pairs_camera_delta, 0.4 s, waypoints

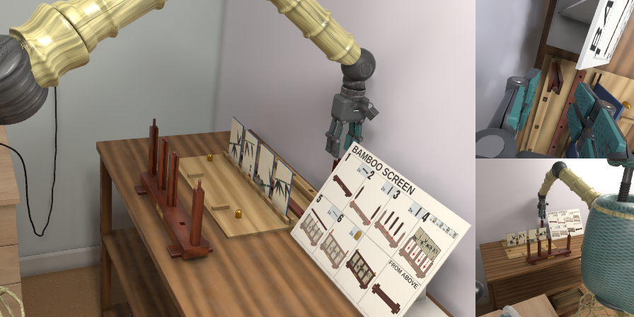R 282 -30 1583, -10 90 43, -91 9 -40, 46. Base. Camera 849, 10 -90 -43

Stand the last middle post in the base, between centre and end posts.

position x=-4 y=+39 z=+18 grip=-15 | base forward=+0 left=+0 turn_left=+0.0
